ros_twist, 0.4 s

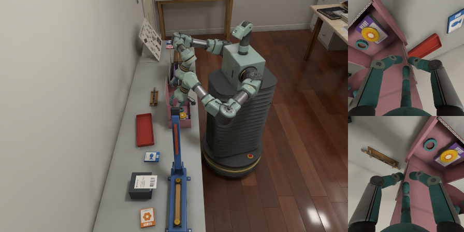R 487 -29 187, 41 -11 -91, 25 97 0, 17, tips 0 -15 146, 15 8 147, -16 8 147. L 546 183 187, 40 -12 -91, 30 95 0, 17, tips 0 15 146, 15 -8 147, -15 -8 147. Base. Camera 747 1263 1175, -13 -71 -69, -97 24 -7

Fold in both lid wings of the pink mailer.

right_twist: {linear: {x: -0.019, y: -0.044, z: 0.044}, angular: {x: 0.01, y: -0.01, z: 0.69}}
right_gripper: {position: 0.017}
right_thumb: {thumb_x: 0.000, thumb_y: -0.009, thumb_z: 0.001}
right_index: {index_x: 0.000, index_y: 0.000, index_z: 0.000}
right_middle: {middle_x: 0.000, middle_y: 0.000, middle_z: 0.000}
left_twist: {linear: {x: 0.005, y: 0.043, z: 0.043}, angular: {x: 0.00, y: 0.01, z: -0.68}}
left_gripper: {position: 0.017}
left_thumb: {thumb_x: 0.000, thumb_y: 0.005, thumb_z: 0.001}
left_index: {index_x: 0.000, index_y: 0.000, index_z: 0.000}
left_middle: {middle_x: 0.000, middle_y: 0.000, middle_z: 0.000}
cmd_vel: {linear: {x: 0.000, y: 0.000}, angular: {z: 0.000}}
